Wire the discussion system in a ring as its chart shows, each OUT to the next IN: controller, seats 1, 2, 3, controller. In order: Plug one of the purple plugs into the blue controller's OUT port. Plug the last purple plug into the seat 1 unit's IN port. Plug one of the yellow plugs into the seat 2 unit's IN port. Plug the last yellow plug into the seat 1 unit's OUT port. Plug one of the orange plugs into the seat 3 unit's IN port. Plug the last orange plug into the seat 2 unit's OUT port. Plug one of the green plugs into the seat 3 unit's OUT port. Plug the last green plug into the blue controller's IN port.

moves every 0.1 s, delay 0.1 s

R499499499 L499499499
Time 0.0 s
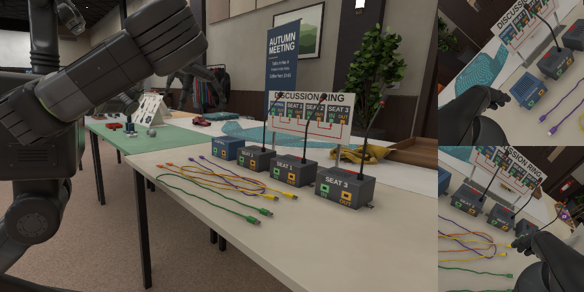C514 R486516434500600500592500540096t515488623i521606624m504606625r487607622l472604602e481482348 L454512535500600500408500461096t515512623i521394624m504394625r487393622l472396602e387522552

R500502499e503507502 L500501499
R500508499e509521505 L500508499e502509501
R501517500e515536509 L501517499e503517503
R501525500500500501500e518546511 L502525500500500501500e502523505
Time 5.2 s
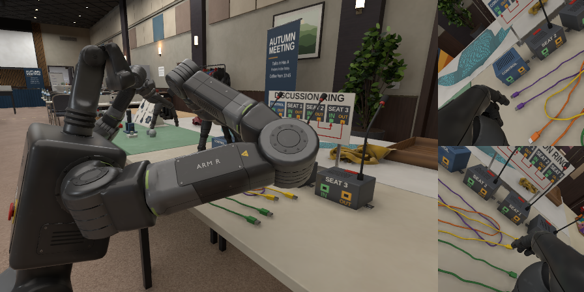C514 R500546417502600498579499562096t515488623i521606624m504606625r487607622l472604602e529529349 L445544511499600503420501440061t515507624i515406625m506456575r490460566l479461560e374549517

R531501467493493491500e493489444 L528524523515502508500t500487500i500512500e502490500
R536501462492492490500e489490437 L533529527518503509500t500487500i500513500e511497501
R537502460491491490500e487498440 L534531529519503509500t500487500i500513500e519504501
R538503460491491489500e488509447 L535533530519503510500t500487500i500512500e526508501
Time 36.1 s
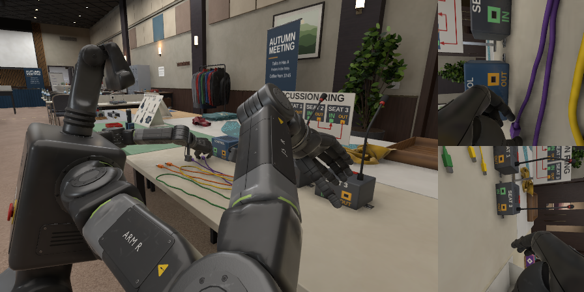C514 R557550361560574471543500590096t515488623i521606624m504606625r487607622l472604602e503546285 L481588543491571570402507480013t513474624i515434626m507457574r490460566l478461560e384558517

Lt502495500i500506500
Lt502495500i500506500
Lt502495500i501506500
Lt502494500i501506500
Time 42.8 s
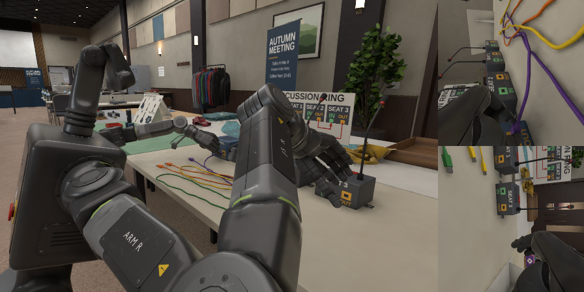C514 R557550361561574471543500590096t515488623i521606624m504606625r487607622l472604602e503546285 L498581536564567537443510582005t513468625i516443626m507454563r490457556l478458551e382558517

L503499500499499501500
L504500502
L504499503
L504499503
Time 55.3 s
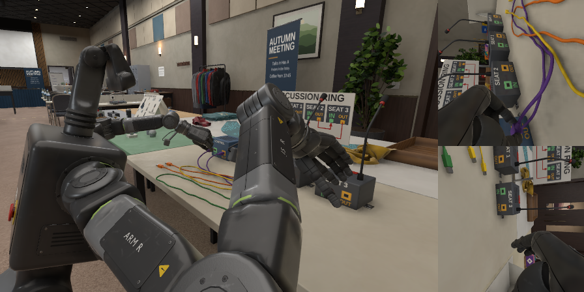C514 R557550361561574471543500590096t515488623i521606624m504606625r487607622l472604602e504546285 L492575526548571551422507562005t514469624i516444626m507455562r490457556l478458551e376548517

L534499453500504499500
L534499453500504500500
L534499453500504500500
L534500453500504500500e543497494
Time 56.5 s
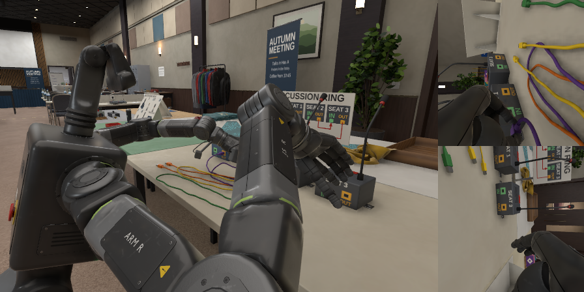C514 R557550361560574471543500590096t515488623i521606624m504606625r487607622l472604602e504546285 L532576473555572542433508574005t513469624i516444626m507455562r490457556l478458551e423546506

L533509485500502500500t503485496i502514495
L528509500500501499500t503483495i502516494
L521509507500501499500t503481494i503518493
L512505507t504479493i504520491
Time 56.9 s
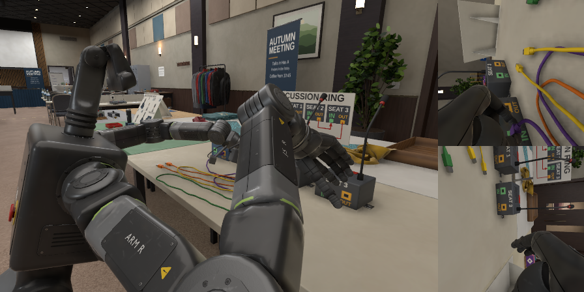C514 R557550361560574471543500590096t515488623i521606624m504606625r487607622l472604602e504546285 L545579468556572541435507576005t513469624i516445626m507455562r490457556l478458551e433548500

Lt504481494i503518493
Lt504487497i502512496
Lt503490497i501508497
hold
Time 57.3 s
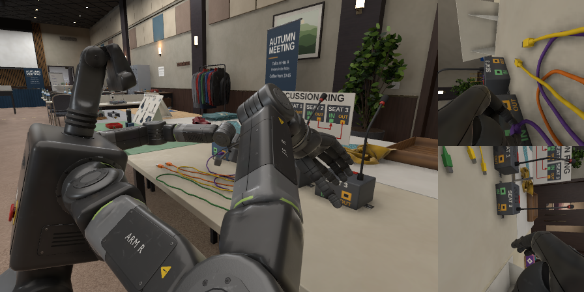C514 R557550361560574471543500590096t515488623i521606624m504606625r487607622l472604602e504546285 L547580469557571541436508576005t513469624i516445626m507455562r490457556l478458551e434548499

hold
hold
L498498501
hold
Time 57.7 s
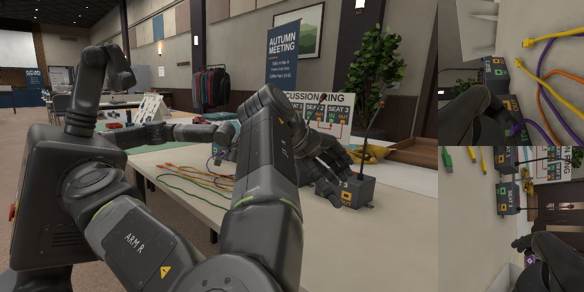C514 R557550361560574471543500590096t515488623i521606624m504606625r487607622l472604602e504546285 L547580469557571541436508576005t513469624i516444626m507455562r490457556l478458551e434548499

hold
hold
hold
hold
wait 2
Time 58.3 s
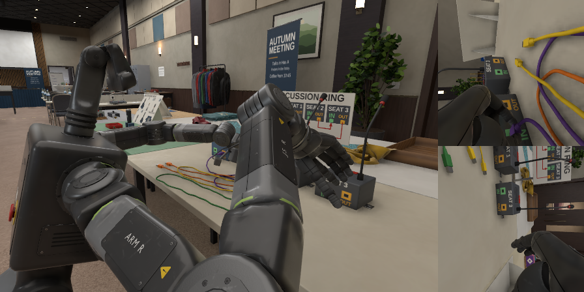C514 R557550361560574471543500590096t515488623i521606624m504606625r487607622l472604602e504546285 L547580470557571541436508576005t513469624i516444626m507455562r490457556l478458551e433548500

hold
hold
hold
hold
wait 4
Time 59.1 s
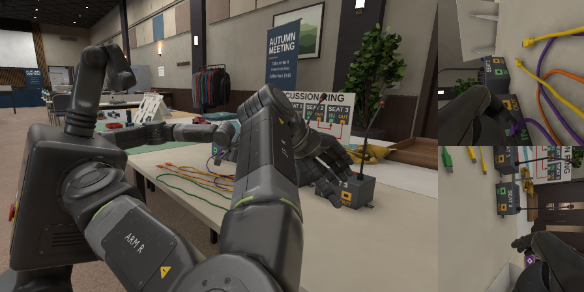C514 R557550361560574471543500590096t515488623i521606624m504606625r487607622l472604602e504546285 L547580470557571541436508576005t513469624i516444626m507455562r490457556l478458551e433548500

hold
hold
hold
hold
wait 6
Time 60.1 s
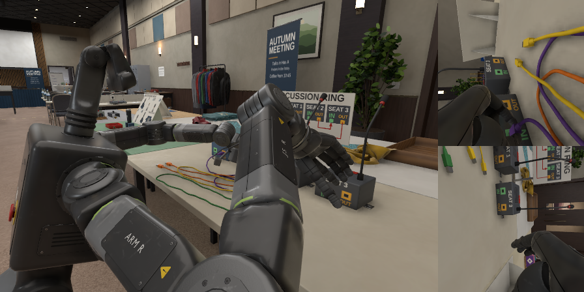C514 R557550361560574471543500590096t515488623i521606624m504606625r487607622l472604602e504546285 L547580470557571541436508576005t513469624i516444626m507455562r490457556l478458551e433548500

hold
hold
hold
hold
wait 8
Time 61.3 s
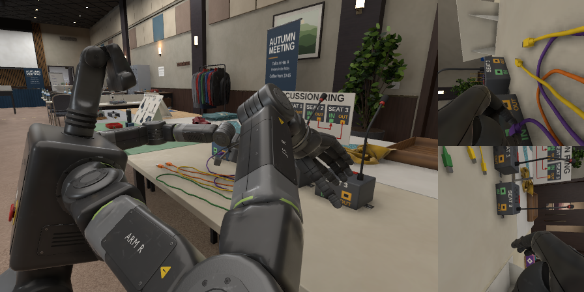C514 R557550361560574471543500590096t515488623i521606624m504606625r487607622l472604602e504546285 L547580470557571541436508576005t513469624i516444626m507455562r490457556l478458551e433548500

hold
hold
hold
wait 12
Lt501490498
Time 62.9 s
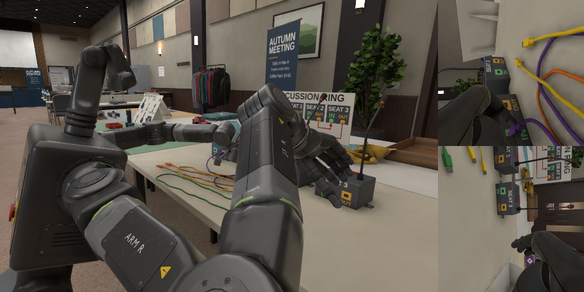C514 R557550361560574471543500590096t515488623i521606624m504606625r487607622l472604602e504546285 L547580470557571541436508576005t513469624i516444626m507455562r490457556l478458551e433548500

hold
hold
hold
hold
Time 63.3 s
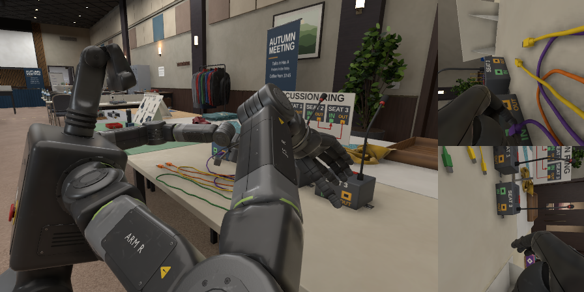C514 R557550361560574471543500590096t515488623i521606624m504606625r487607622l472604602e504546285 L547580470557571541436508576005t513469624i516444626m507455562r490457556l478458551e433548500

hold
hold
hold
hold
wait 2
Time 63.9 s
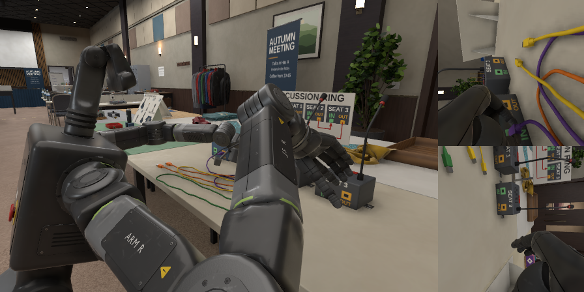C514 R557550361560574471543500590096t515488623i521606624m504606625r487607622l472604602e504546285 L547580470557571541436508576005t513469624i516444626m507455562r490457556l478458551e433548500

hold
hold
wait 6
L499498500498499501500t503485495i502513495m500500501
L499498500496498502500t504484495i503515495
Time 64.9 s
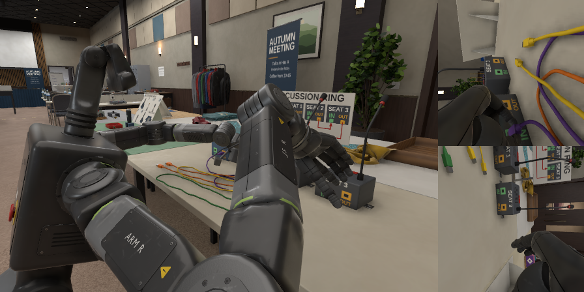C514 R557550361560574471543500590096t515488623i521606624m504606625r487607622l472604602e504546285 L547580470556572541435508576005t513469624i516444626m507455562r490457556l478458551e434548499

L499497500494498503500t504483494i503516494
L498497500494498504500
L498497500494497504500t503484495m500500499
L498497500494497504500
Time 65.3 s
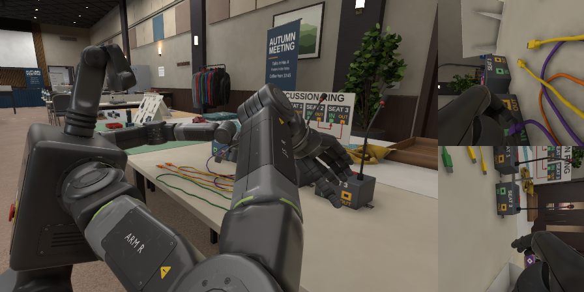C514 R557550361560574471543500590096t515488623i521606624m504606625r487607622l472604602e504546285 L547580469552577537433510573004t513468624i517444626m507455563r490457556l478458551e434548499

L499497500494497504500
L499497500494497503500
L499497500495497503500
L498498500495498503500
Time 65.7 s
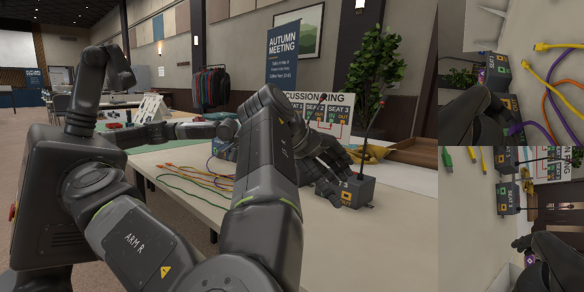C514 R557550361560574471543500590096t515488623i521606624m504606625r487607622l472604602e504546285 L547579469547582533430513570004t512468624i517444626m507455562r490457556l478458551e435548498

hold
Lt505484495
hold
hold
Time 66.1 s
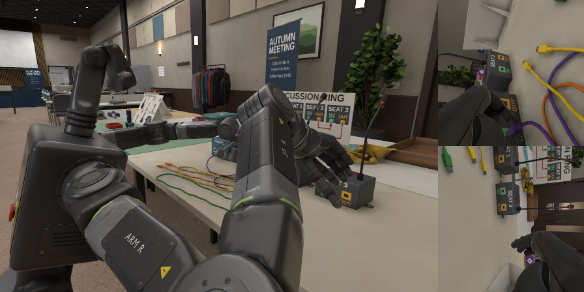C514 R557550361560574471543500590096t515488623i521606624m504606625r487607622l472604602e504546285 L547580469545584530429513569004t512468624i517444626m507455562r490457556l478458551e436548498

hold
hold
hold
L499498500500499500500
